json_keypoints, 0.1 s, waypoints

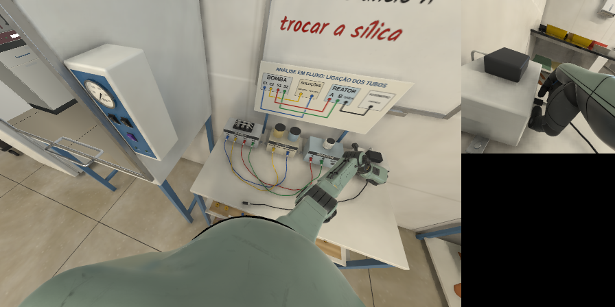R 732 -521 32, 32 -22 -92, -11 -97 20, 13, tips 21 33 128, 23 77 130, 8 53 81, -13 50 73. Base. Camera 101 25 756, 58 21 -79, 34 -94 0
{"arm": {"points": [693.3, -493.8, 142.7, 733.5, -504.7, 28.9, 729.7, -536.4, 35.3], "thumb": [21.4, 33.3, 128.5], "index": [23.4, 77.1, 130.0], "middle": [8.3, 52.8, 81.3], "ring": [-13.5, 50.1, 72.5]}, "base": [0.0, 0.0, 0.000]}

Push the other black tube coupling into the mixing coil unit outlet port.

{"arm": {"points": [692.4, -493.6, 143.1, 732.7, -505.6, 29.8, 729.2, -535.0, 35.6], "thumb": [22.0, 35.1, 128.7], "index": [23.4, 76.4, 130.1], "middle": [8.3, 52.8, 89.0], "ring": [-13.5, 49.0, 78.5]}, "base": [-0.1, 0.0, 0.000]}
